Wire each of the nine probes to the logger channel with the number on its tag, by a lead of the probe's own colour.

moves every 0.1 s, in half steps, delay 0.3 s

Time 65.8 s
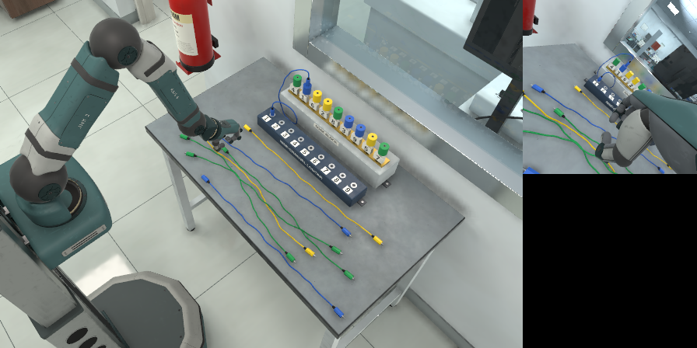C556 R470793471500600500578500563012t517528606i518566608m506544574e425658430

B435500501
B440500501
B447500500
R503502501 B455500500
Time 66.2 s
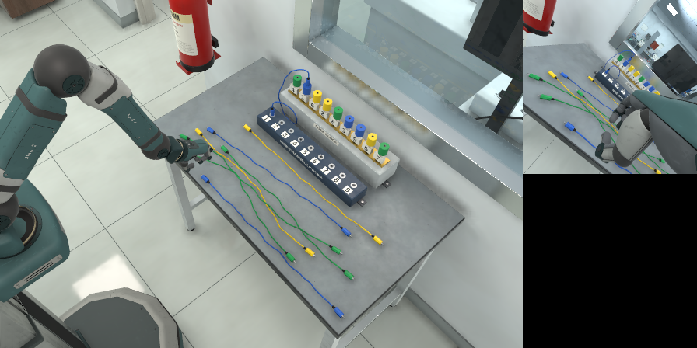C556 R448793452500600500578500563012t517528606i518566608m506544574e404658411

B465500500
B476500501
B487500500
hold
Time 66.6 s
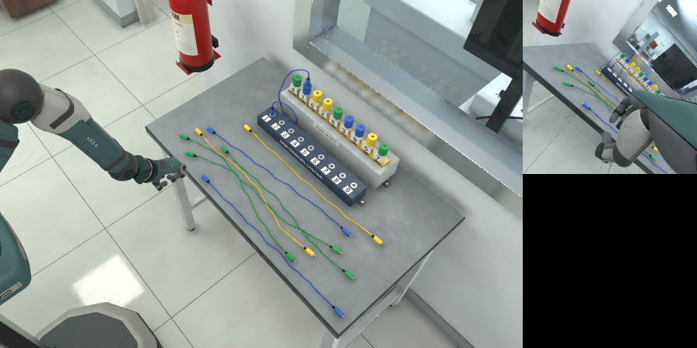C556 R433793439500600501578499563012t517528606i518566608m506544574e386658396

hold
hold
hold
hold
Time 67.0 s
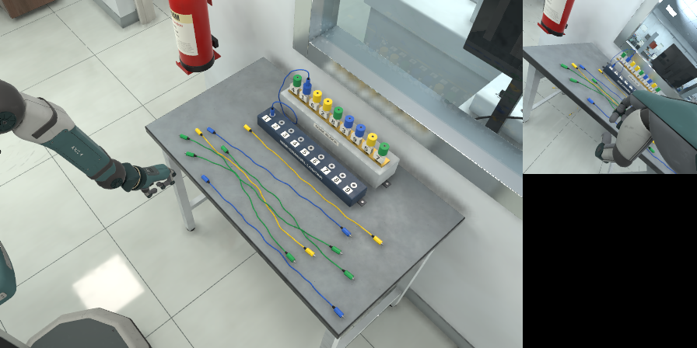C556 R426793433500600501578499563012t517528606i518566608m506544574e381658392

R500502500
R500508500e500506500
R500514500e500514500
R500520500e499520498
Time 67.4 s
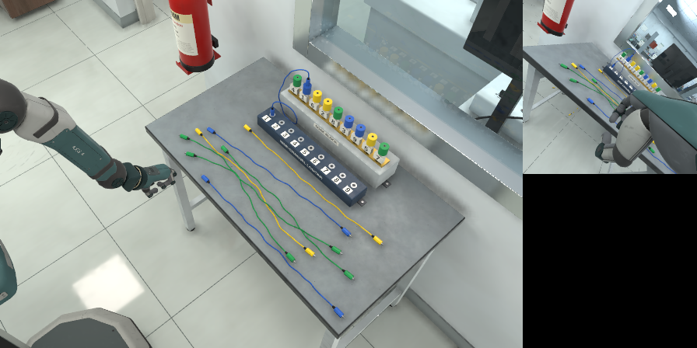C556 R426793433500600500578500563012t517528606i518566608m506544574e381658392

R500524500e499526498
R500532500e499532498
R500538500e500540500
R500546500e501546502
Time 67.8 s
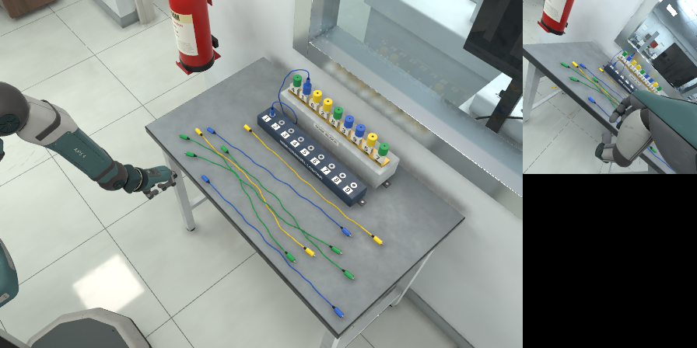C556 R426796433500600500578500563012t517528606i518566608m506544574e382661392

R500550500e504550503
R500552500e504550505
R500546500e503546501
R500544500e500544500
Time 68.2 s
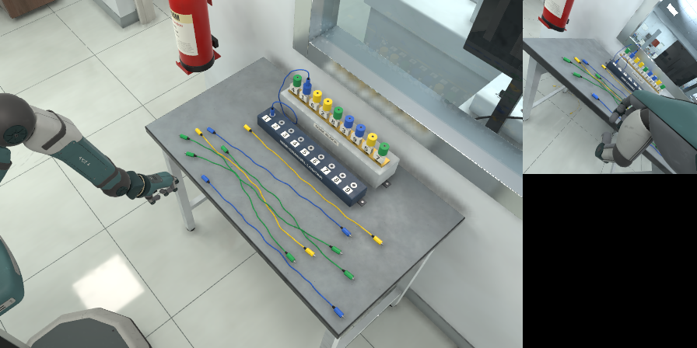C556 R426802433500600500578500563012t517528606i518566608m506544574e382669392

R500546500e500546500
R500544500e500546500
R502544499e500544500
R500544500e500544500
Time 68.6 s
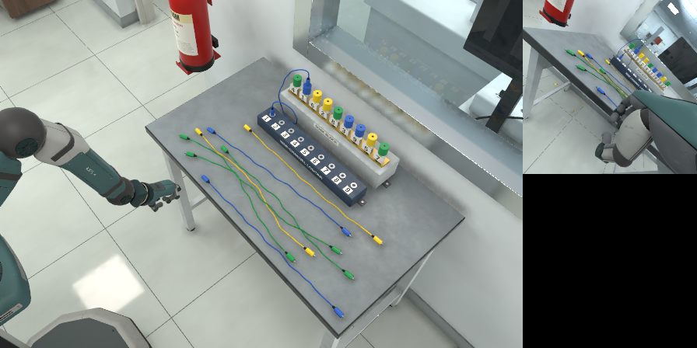C556 R426814433500600500578500563012t517528606i518566608m506544574e382679392

R500546500e500546500
R500546500e500546500
R500542500e499542498
R500544500e500544500
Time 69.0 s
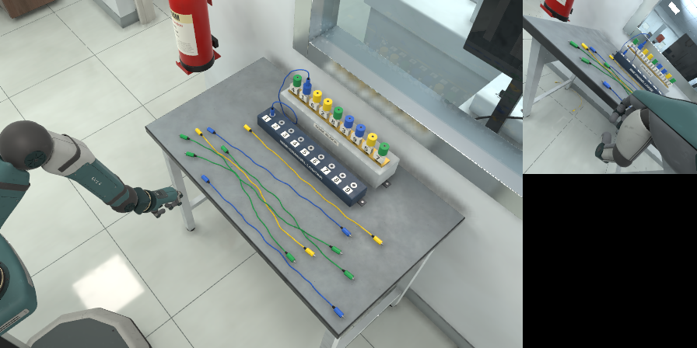C556 R426824433500600500578500563012t517528606i518566608m506544574e382688392

R500542500e500542500
R500542500e500542500
R500540500e499540498
R500544500e500544500
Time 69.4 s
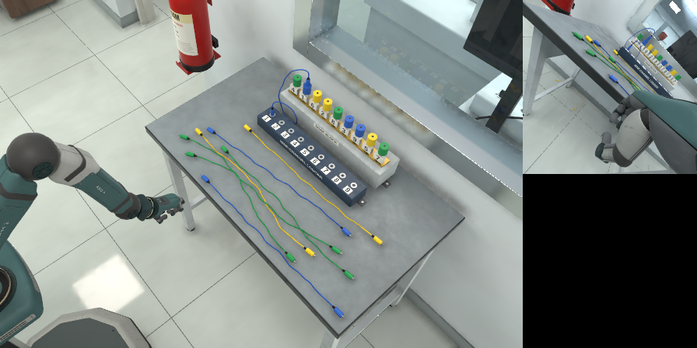C556 R426832433500600500578500563012t517528606i518566608m506544574e382698392

R500544500e500544500
R500542500e500542500
R500540500e499540498
R500542500e500542500
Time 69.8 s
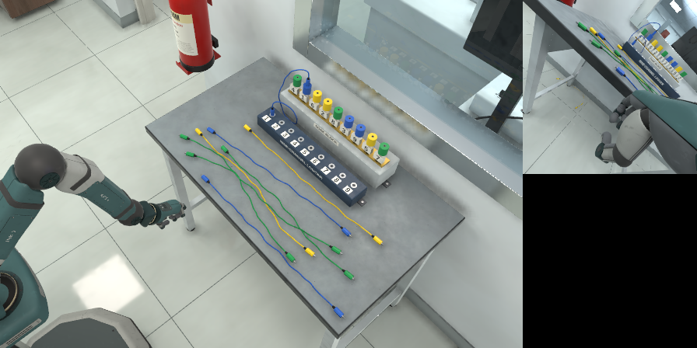C556 R426842433500600500578500563012t517528606i518566608m506544574e382707392

R500544500e500544500
R500544500e500544500
R500542500e500542500
R500540500e500540500
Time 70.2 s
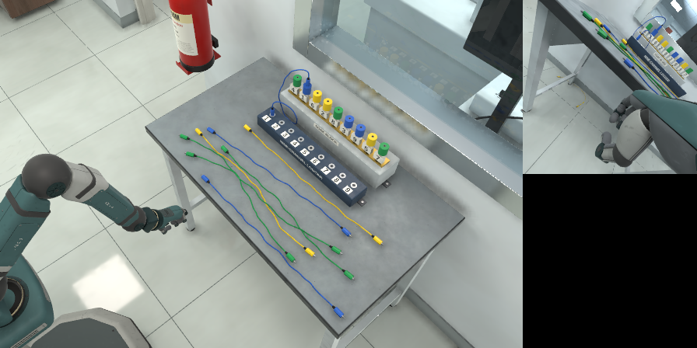C556 R426851433500600500578500563012t517528606i518566608m506544574e382716392

R500542500e500542500
R500544500e500544500
R500544500e500544500
R500542500e500542500
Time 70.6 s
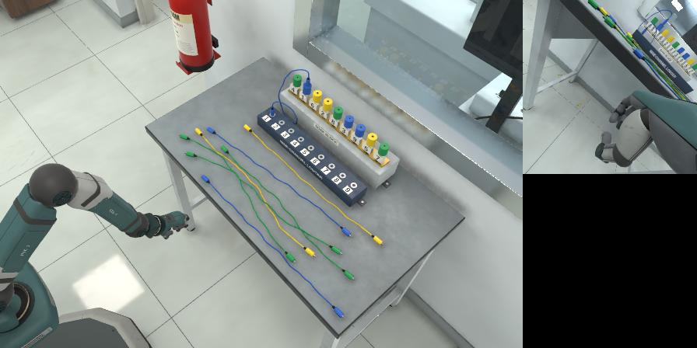C556 R426860433500600500578500563012t517528606i518566608m506544574e382725392

R500540500e500542500
R500540500e499540498
R500542500e499542498
R500544500e500544500
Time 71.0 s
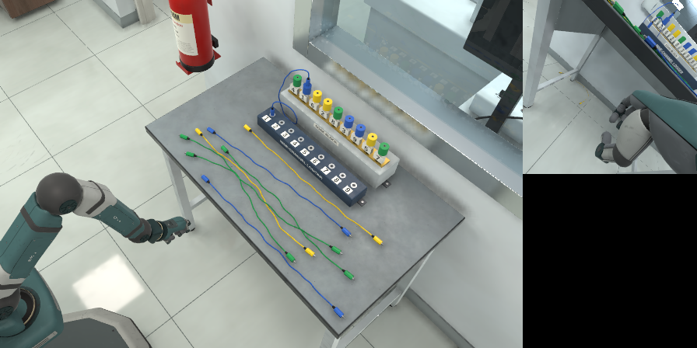C556 R426869433500600500578500563012t517528606i518566608m506544574e382734392

R500544500e500544500
R500544500e500544500
R500544500e500544500
R500542500e499542498
